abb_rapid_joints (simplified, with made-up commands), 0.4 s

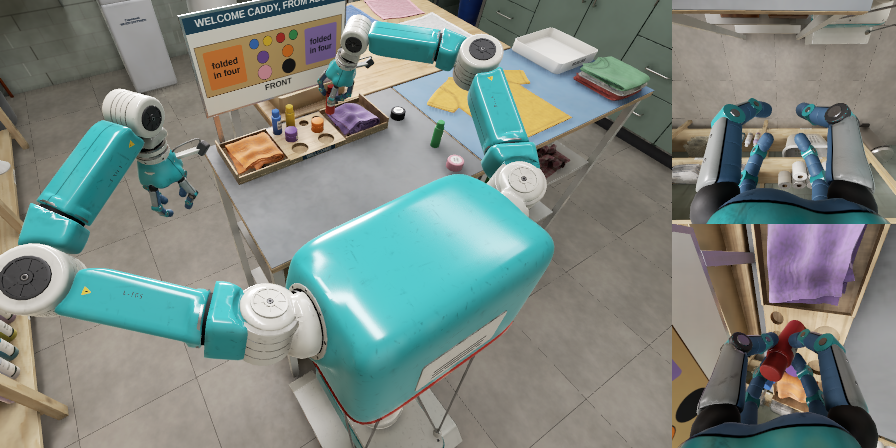R joints 110 52 -90 74 101 -71 -90, 634 -197 129, 37 9 -93, -67 72 -20, 23, tips 0 -17 123, 16 0 122, 0 19 123, -22 0 123. L joints 90 78 -55 107 -70 107 -82, 421 317 158, -1 -1 -100, -72 -70 1, 40, tips 0 27 123, 27 0 123, 0 -27 123, -27 0 123. Torso joints 324. Base. Camera -200 326 747, 52 -35 -78, -53 -85 2
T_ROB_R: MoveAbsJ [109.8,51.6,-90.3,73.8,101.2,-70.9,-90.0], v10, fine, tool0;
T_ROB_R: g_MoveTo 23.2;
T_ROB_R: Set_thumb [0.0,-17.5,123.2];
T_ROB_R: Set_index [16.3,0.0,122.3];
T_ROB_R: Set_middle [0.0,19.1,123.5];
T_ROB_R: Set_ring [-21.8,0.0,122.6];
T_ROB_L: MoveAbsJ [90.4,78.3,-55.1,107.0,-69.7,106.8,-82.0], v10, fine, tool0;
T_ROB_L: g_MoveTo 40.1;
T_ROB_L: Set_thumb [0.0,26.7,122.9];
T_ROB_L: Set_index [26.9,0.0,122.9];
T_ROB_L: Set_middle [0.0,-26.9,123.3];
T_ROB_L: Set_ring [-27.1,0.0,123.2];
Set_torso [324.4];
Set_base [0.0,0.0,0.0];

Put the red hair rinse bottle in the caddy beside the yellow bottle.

T_ROB_R: MoveAbsJ [107.5,30.5,-88.0,42.9,102.3,-74.0,-100.2], v400, fine, tool0;
T_ROB_R: g_MoveTo 8.2;
T_ROB_R: Set_thumb [0.0,-5.5,117.2];
T_ROB_R: Set_index [3.3,0.0,115.3];
T_ROB_R: Set_middle [-1.0,1.1,114.5];
T_ROB_R: Set_ring [-5.7,0.0,115.6];
T_ROB_L: g_MoveTo 40.2;
T_ROB_L: Set_thumb [0.0,27.2,123.1];
T_ROB_L: Set_index [27.5,0.0,123.5];
T_ROB_L: Set_middle [0.0,-26.5,123.2];
T_ROB_L: Set_ring [-27.3,0.0,123.5];
Set_base [0.1,0.0,0.0];
